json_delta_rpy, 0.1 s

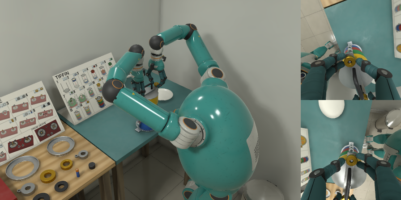R 346 -148 1109, 0 -1 -100, -99 15 0, 27, tips 0 -23 145, 12 21 147, -12 21 146. L 392 -15 1107, 1 -1 -100, 77 -64 1, 25, tips 0 21 145, 12 -21 146, -12 -22 146. Base. Camera -191 1120 1945, 34 -75 -57, -91 -41 0

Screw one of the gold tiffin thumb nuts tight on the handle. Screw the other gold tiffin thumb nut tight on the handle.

{"right": {"position": {"x": 0.1, "y": 0.4, "z": -0.3}, "rotation": {"roll": 0.2, "pitch": 0.3, "yaw": 11.7}, "grip": 0.23, "thumb": {"thumb_x": 0.0, "thumb_y": -1.4, "thumb_z": 0.1}}, "left": {"rotation": {"roll": -0.1, "pitch": 0.2, "yaw": 11.8}, "grip": 0.22}}
